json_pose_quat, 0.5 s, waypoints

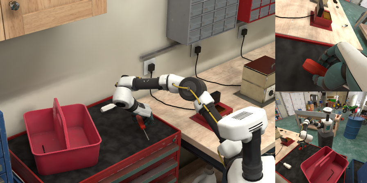R 447 -555 51, 6 -25 -97, -92 -39 4, 22, tips 16 27 124, 21 63 125, 4 63 125, -13 61 121, -28 86 109. Camera 389 1213 1205, 4 -87 -49, -100 -5 2
{"arm": {"position": [0.447, -0.555, 0.051], "rotation": [0.088, 0.828, -0.545, 0.097], "gripper": 0.022, "thumb": [0.016, 0.027, 0.124], "index": [0.021, 0.063, 0.125], "middle": [0.004, 0.063, 0.125], "ring": [-0.013, 0.061, 0.121], "little": [-0.028, 0.086, 0.109]}}

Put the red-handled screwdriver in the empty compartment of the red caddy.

{"arm": {"position": [0.454, -0.530, 0.069], "rotation": [0.035, 0.706, -0.697, 0.122], "gripper": 0.007, "thumb": [0.016, 0.047, 0.118], "index": [0.020, 0.050, 0.122], "middle": [0.005, 0.058, 0.123], "ring": [-0.012, 0.059, 0.121], "little": [-0.028, 0.084, 0.109]}}
